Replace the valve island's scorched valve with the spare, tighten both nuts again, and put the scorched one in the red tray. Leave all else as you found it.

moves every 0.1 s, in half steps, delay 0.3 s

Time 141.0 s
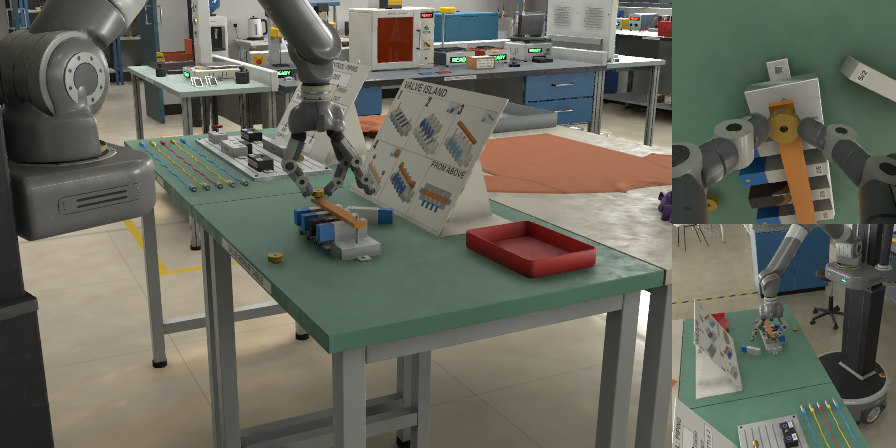C517 R492601651500600499593500537021t500477676i530596676m500521678r470598675e448471587

R500500500500392500500
R500500500500392500500
R500498500500392500500
R500500500500392502500
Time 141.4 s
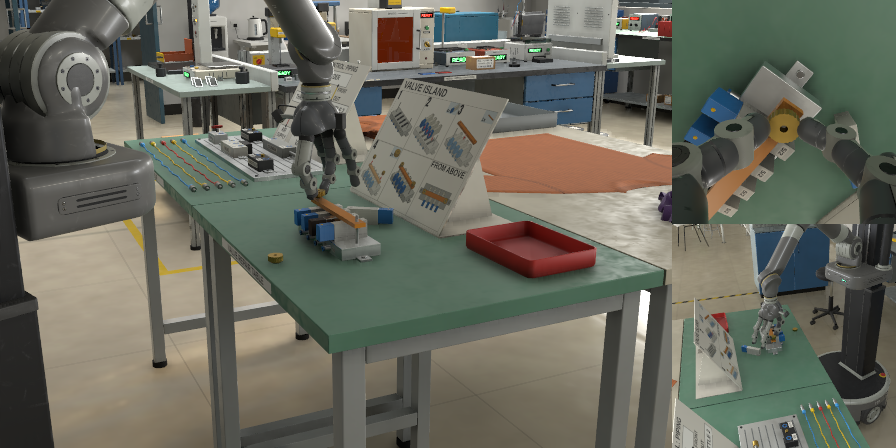C517 R492601651501600500535500594021t500477676i530595676m500521678r470594676e455471582

R500500500500392502500
R500500498500392500500
R500500498500392500500
R500500500500394500500
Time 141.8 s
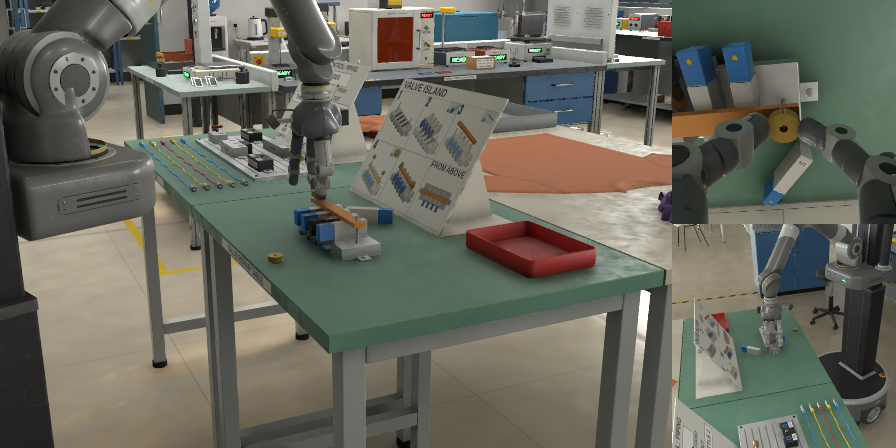C517 R492601651500600500444500583021t500477676i530595676m500521678r470594676e461473578

R500500500500404500500t500506498m500490497
R500500498500438500500t500502499m500497499
R500500498500474500500t500499500m500501500
R500500500500492500500t500498500m500502500
